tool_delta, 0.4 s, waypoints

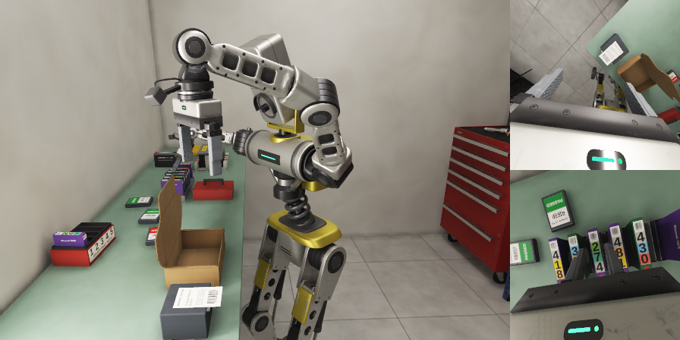R -411 494 1618, -50 86 -1, -1 0 100, 34. L -111 182 638, 0 100 0, -58 0 81, 110. Base. Camera 635, -1 30 95, 100 3 0

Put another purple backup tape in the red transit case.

R477500534500500499500 L500500500 B500500500
